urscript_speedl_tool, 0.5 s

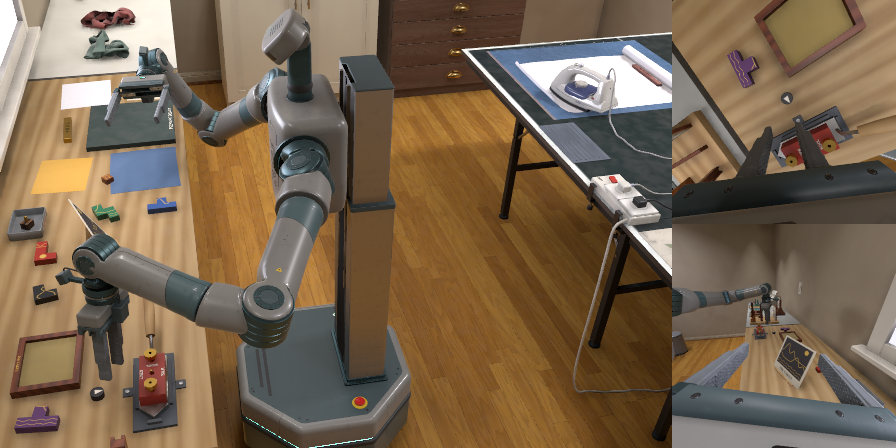R -548 934 1790, -5 23 -97, -99 11 8, 128. L -452 1115 1048, -2 99 -16, 18 16 97, 42. Base. Camera 2016, 0 58 81, 100 -1 0

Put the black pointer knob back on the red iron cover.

speedl(in_tool([0.000, 0.000, -0.001, 0.00, 0.00, 0.00]), a=5) # right
rq_move(0) # right
speedl(in_tool([0.067, 0.027, 0.056, 0.16, 0.10, -2.06]), a=5) # left
rq_move(171) # left
set_base([0.000, 0.000, 0.000])
